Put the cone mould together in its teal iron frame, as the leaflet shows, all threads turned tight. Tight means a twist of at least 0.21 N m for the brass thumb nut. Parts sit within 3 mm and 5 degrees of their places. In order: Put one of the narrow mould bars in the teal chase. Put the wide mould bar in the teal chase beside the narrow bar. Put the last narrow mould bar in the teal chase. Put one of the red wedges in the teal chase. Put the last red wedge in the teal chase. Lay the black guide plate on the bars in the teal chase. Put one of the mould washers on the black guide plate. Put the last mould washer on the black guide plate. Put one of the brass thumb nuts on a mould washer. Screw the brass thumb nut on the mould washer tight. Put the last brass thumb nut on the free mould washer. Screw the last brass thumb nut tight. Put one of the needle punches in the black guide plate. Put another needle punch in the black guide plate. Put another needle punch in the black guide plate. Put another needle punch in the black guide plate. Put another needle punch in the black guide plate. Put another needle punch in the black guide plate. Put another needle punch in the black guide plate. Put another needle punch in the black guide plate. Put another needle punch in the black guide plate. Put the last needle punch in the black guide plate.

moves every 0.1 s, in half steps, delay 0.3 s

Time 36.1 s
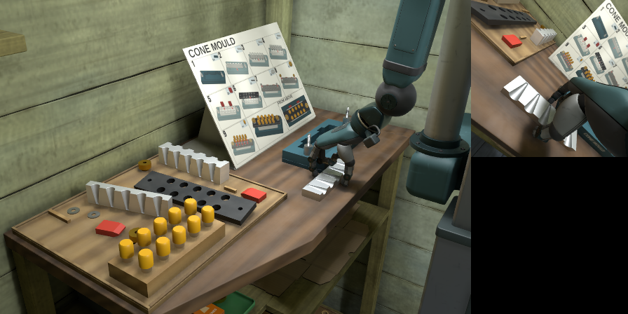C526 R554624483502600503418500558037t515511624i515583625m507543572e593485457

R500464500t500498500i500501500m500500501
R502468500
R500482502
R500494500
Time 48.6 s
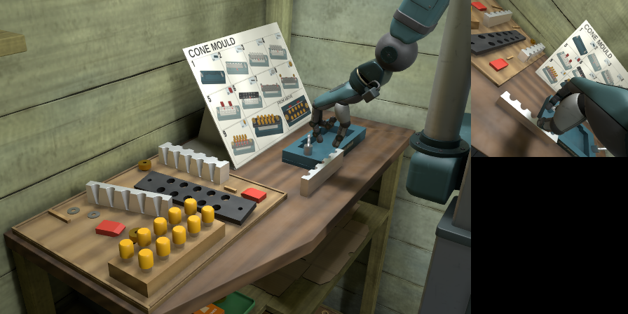C526 R551602485502600503419500558011t515528625i515565625m506544575e609472443

R498556500
R500546500
R502534500
R500520500
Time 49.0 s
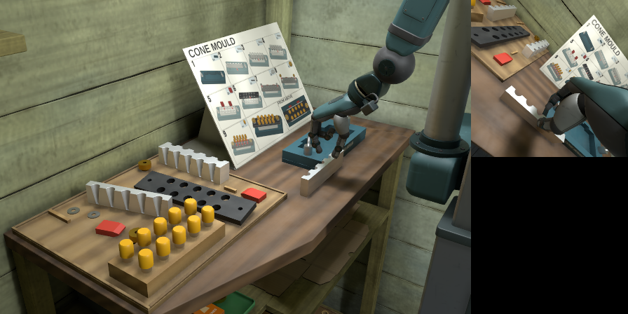C526 R551610484503600503418501557011t515528625i515566625m506544575e603476448

hold
hold
hold
Rt500506500i500496500
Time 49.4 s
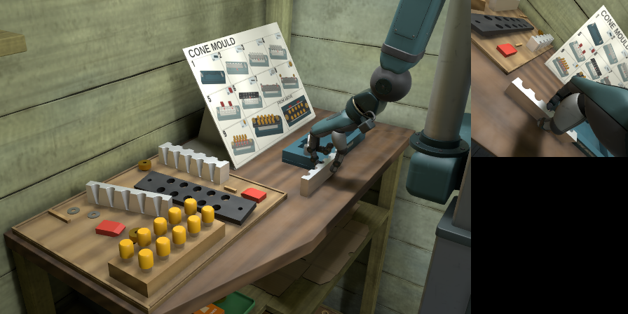C526 R551618484503600503418501557012t515528625i515566625m506544574e597481453

hold
Rt500506500i501496500
Rt500505500i501496500
Rt500505500i501496500
Rt500503500i500496500
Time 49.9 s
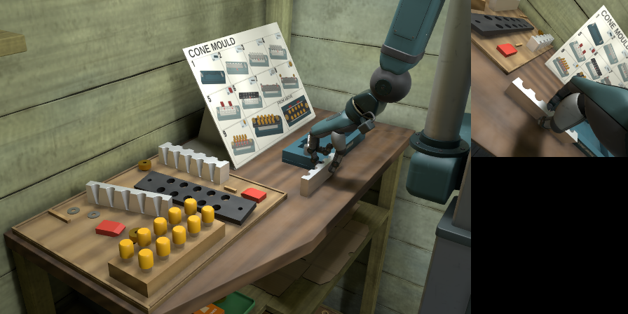C526 R551618484503600503418501557006t515532625i515563625m506543574e597481453

Rt500500499i500496500
Rt500503499i499500500
Rt501510497i501494498m500500499
Rt501516495i502488495m500500497
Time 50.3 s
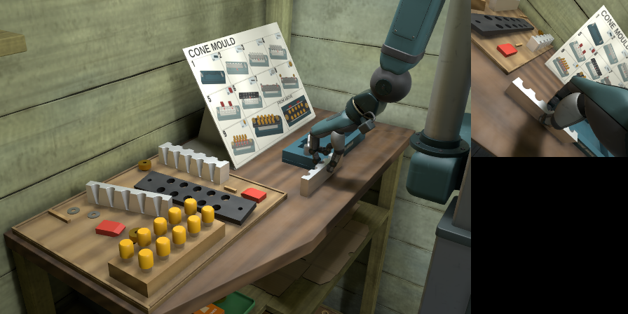C526 R551618484503600503418501557001t515536625i516559625m506543574e597481453

Rt502519493i503484494
Rm500500497
R500490500m500500497
R500474500m500500497
R500460502t501517494m500500497
R501450504
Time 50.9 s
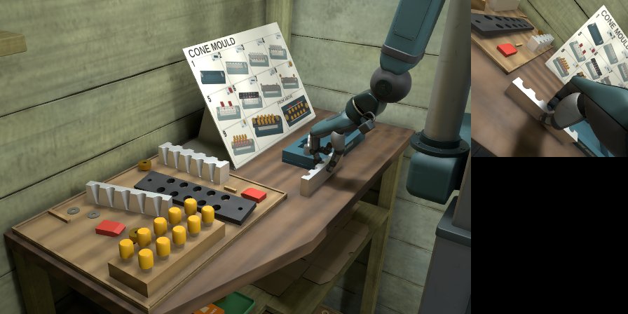C526 R551618484503600503418501557000t515537624i516557625m506544571e597481453

R497442514502500500500i502484493m500500497
R493436527502500499500
R490434543503500497500m500500497
R487436553505500497500
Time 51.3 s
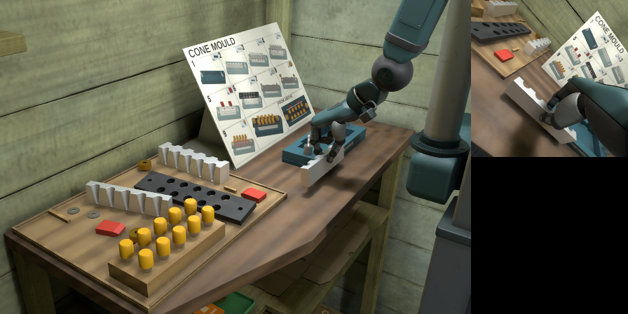C526 R551611485503600503418500557000t516538624i516558625m507544568e602477449

R488446549
R493458539502502499500m500501498
R496474524502500499500
hold
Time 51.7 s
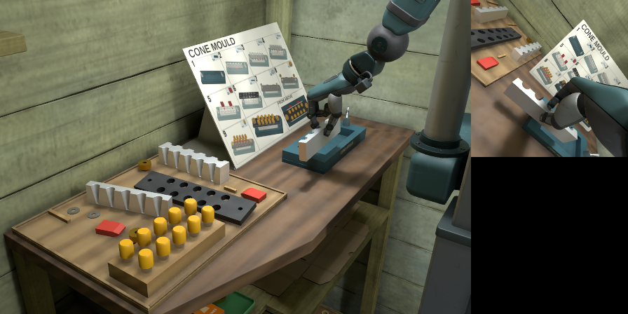C526 R549598493504600506418500557000t515538624i516558625m507544564e610472444

R501496502
hold
hold
R500498500 B504500500
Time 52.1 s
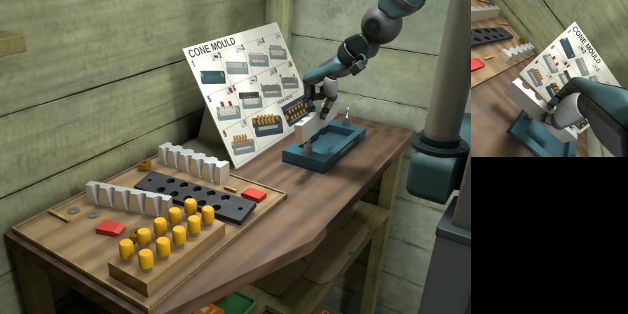C526 R547592498505600507418500557000t515538624i516558625m507545563e612471443

B516500500
B532500500
B546500500
B552500500
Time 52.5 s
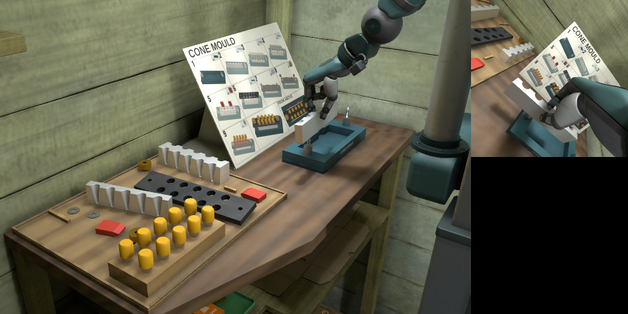C526 R547592498505600507418500557000t515538624i516558625m507545563e613471444

B550500500
B540500501
B526500501
hold
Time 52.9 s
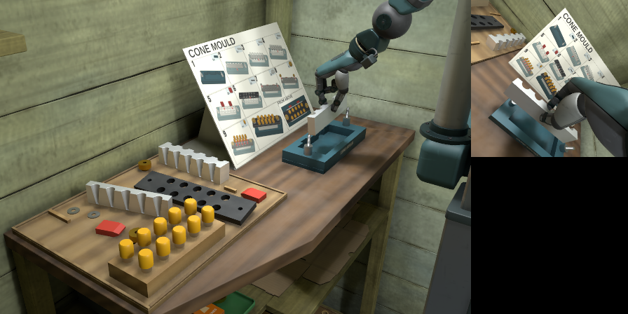C526 R557592513505600507418500557000t515538624i516558625m507545563e622471458

hold
hold
hold
hold
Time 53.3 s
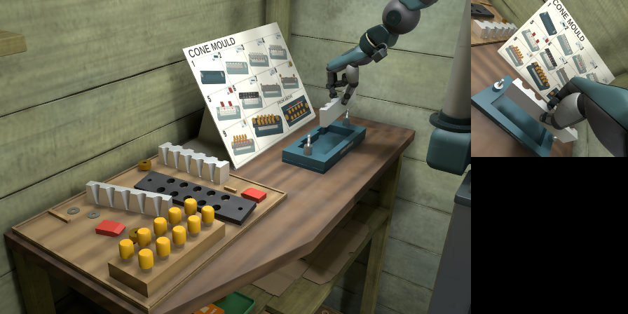C526 R564592522505600507418500557000t515538624i516558625m507545563e629471468

hold
hold
hold
R504518501501500502500
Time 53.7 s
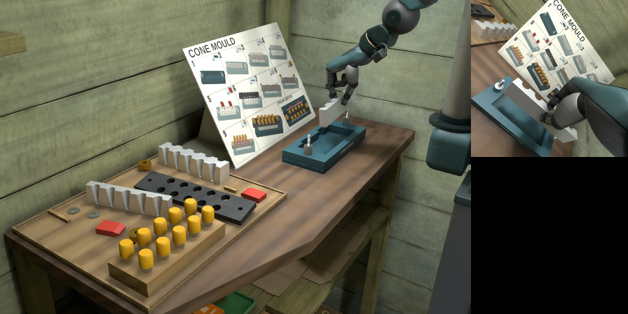C526 R564592522505600507418500557000t515538624i516558625m507545563e629471467

R506540499505502505500
R506556501505502505500
R504556501
R502548499501500502500
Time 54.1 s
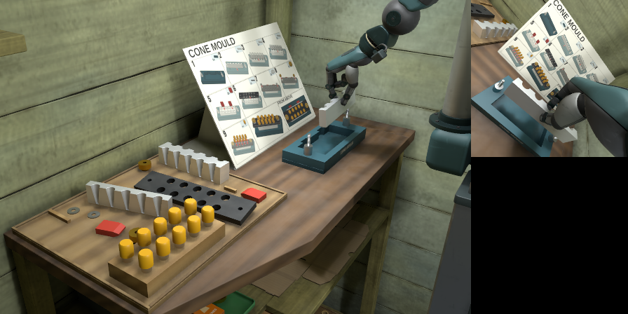C526 R564593522505600508418499557000t515538624i516558625m507545563e628472468

R500536498
R500526498
R500520500
R499516498
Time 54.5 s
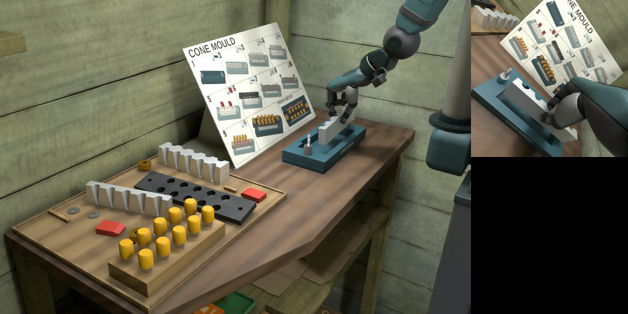C526 R565605522502599510419496558000t515538624i516558625m507545563e621476475

R497512495
R497514495
R499518498
R502516499
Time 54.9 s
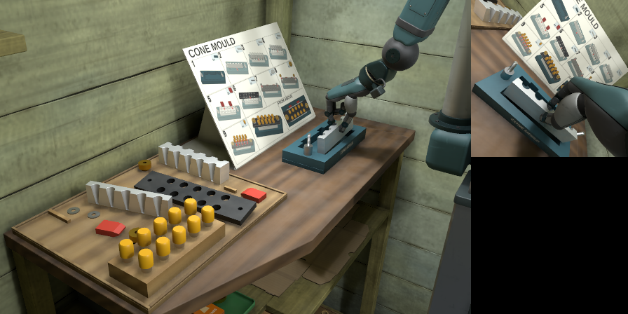C526 R565610522502599510419496558000t515538624i516558625m507545563e618479478

R505514497
R507506496
R512502493
hold
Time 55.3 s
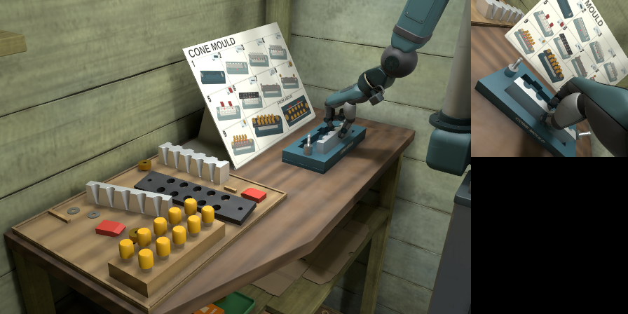C526 R564614521502600510418496558000t515538624i516558625m507545563e615481480

R505498497
hold
hold
R500500498t501512496i502488495
